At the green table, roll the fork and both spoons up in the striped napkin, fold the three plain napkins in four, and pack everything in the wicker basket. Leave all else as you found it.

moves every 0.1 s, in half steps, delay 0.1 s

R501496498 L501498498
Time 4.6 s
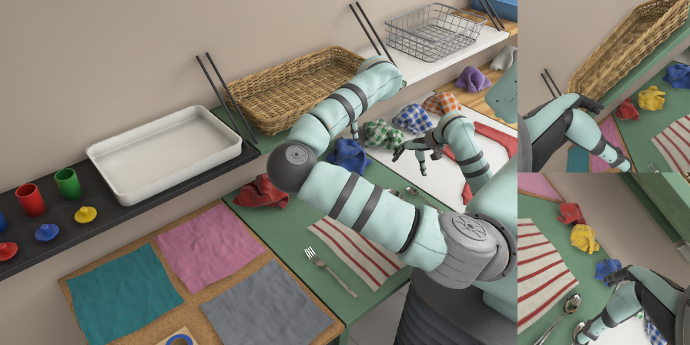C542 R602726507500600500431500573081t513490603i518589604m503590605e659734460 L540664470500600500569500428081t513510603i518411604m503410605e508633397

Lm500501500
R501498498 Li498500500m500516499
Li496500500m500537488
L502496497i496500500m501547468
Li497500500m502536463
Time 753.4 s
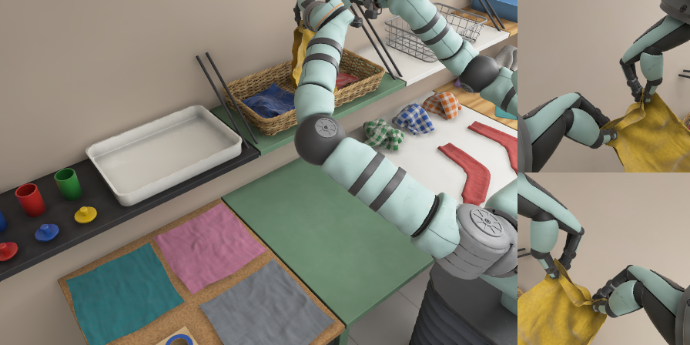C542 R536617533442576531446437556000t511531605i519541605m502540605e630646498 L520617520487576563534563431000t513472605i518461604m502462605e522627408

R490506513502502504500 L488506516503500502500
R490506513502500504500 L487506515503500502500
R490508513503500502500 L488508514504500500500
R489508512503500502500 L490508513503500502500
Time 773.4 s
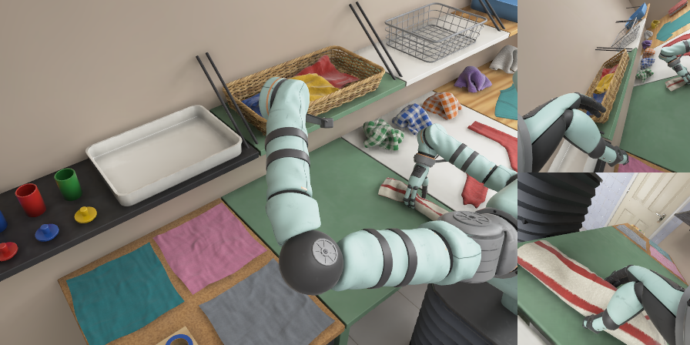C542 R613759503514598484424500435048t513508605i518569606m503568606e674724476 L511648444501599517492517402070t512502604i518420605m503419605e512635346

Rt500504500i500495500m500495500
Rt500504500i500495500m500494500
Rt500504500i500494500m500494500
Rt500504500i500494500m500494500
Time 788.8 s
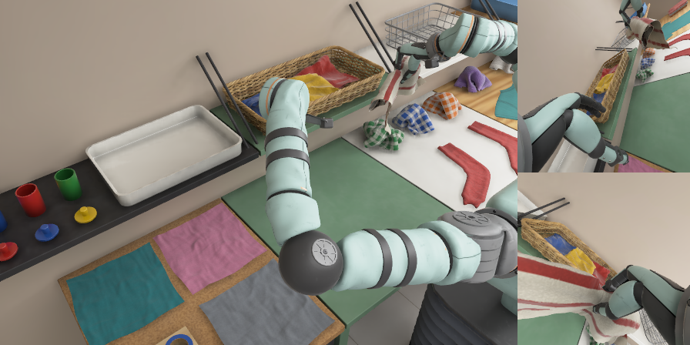C542 R577643491480597516450476583000t509529605i521538604m507541607e654632507 L510648444501598517492517402070t512502604i518420605m503419605e512635346

hold
hold
hold
hold
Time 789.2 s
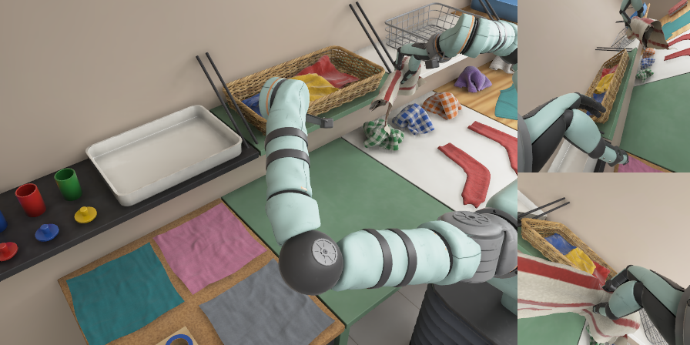C542 R578643491480597516450476583000t509529605i521538604m507541607e654632507 L511648444501598517492517402070t512502604i518420605m503419605e512635346

hold
hold
R497492501500502500500
R492488502502504501500
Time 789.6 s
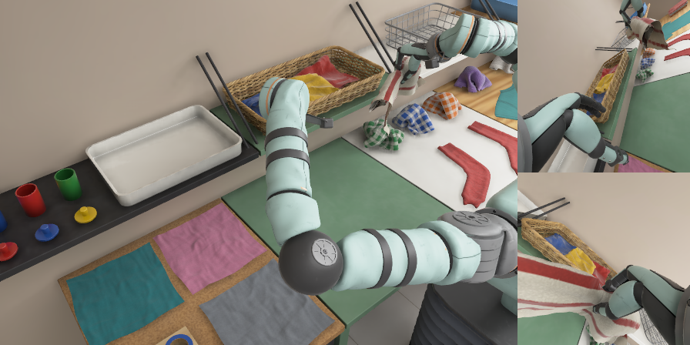C542 R578643491480597516450476583000t509529605i521538604m507541607e654632507 L510648444501598517492517402070t512502604i518420605m503419605e512635346

R483482506502506504500e476504493
R471476511502508504500
R463472516502510504500
R458472517504510505500
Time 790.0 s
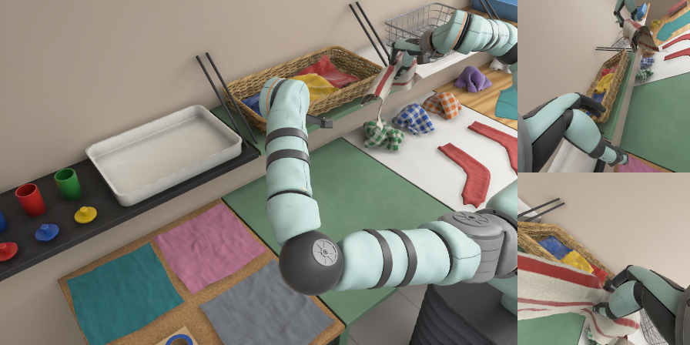C542 R572639494479596519455474585000t509529605i521538604m507541607e648631504 L510648444501599517492517402070t512502604i518420605m503419605e512635346

R458476520505510507500
R460482521505512507500
R458486524504510505500e457518482
R455490525506510506500e454522480
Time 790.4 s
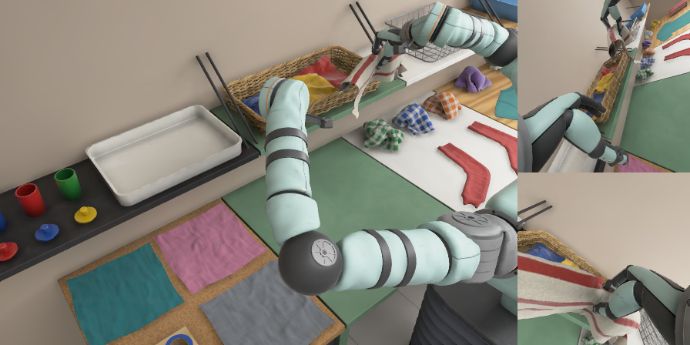C542 R561635499478595523463470588000t509529605i521538604m507541607e639632500 L511648444501599517492517402070t512502604i518420605m503419605e512635346

R456494528506510506500e458524480
R456494528506508506500e459520479
R456492528505508507500e465512477
R457494531505508507500e466506476
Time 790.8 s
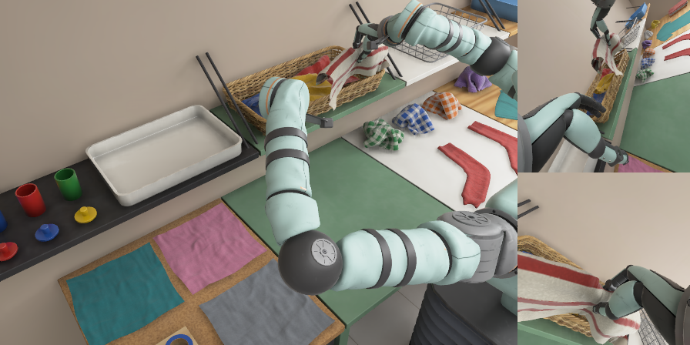C542 R552634504477593527470466589000t509529605i521538604m507541607e632634496 L510648444501599517492517402070t512502604i518420605m503419605e512635346

R459494534508508507500e473496475
R461496535508508507500e477498475
R466494536508504507500
R467500541508502507500
